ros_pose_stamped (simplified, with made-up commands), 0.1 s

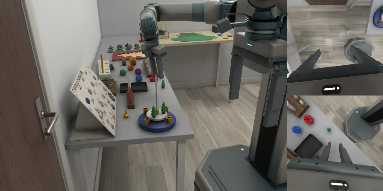R 450 -234 108, -19 -11 -98, -46 89 -1, 35. L 414 441 260, 0 0 -100, 0 -100 0, 128. Base. Camera 766 892 541, -18 -89 -42, -97 22 -4
right_pose: {position: {x: 0.4502, y: -0.2342, z: 0.1080}, orientation: {x: 0.236, y: -0.965, z: 0.029, w: 0.106}}
right_gripper: {position: 0.0345}
left_pose: {position: {x: 0.4140, y: 0.4412, z: 0.2601}, orientation: {x: 1.000, y: 0.000, z: -0.001, w: 0.001}}
left_gripper: {position: 0.1280}
base: {forward: 0.0000, left: 0.0000, turn_left: 0.000}

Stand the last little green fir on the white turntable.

right_pose: {position: {x: 0.4154, y: -0.2914, z: 0.1004}, orientation: {x: 0.198, y: -0.974, z: 0.025, w: 0.108}}
left_pose: {position: {x: 0.4140, y: 0.4410, z: 0.2602}, orientation: {x: 1.000, y: 0.000, z: -0.001, w: 0.000}}
base: {forward: 0.0002, left: 0.0001, turn_left: 0.000}
